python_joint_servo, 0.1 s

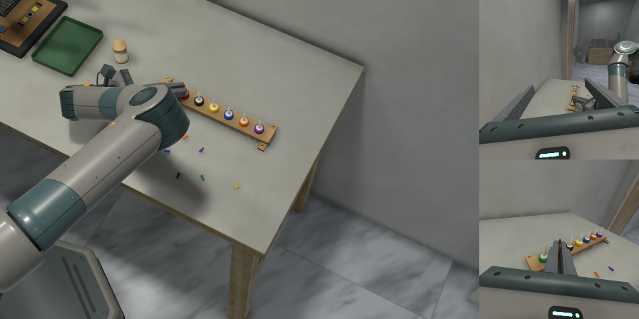R joints 93 -16 -127 102 -150 104 137, 623 130 51, 95 -9 -30, -9 -100 1, 6. L joints -20 58 49 133 -72 50 -13, 478 386 303, 75 -65 -14, -64 -76 13, 128. Torso joints 641. Camera 276 -714 1324, 26 41 -87, 88 -48 4
right.servo_j([1.622, -0.271, -2.210, 1.784, -2.625, 1.816, 2.388])
right.gripper.move(0.006)
left.servo_j([-0.345, 1.019, 0.857, 2.315, -1.251, 0.865, -0.230])
left.gripper.move(0.128)
torso.move(0.641)

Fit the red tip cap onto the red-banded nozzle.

right.servo_j([1.611, -0.272, -2.216, 1.776, -2.627, 1.806, 2.388])
right.gripper.move(0.005)
left.servo_j([-0.344, 1.020, 0.855, 2.314, -1.251, 0.865, -0.230])
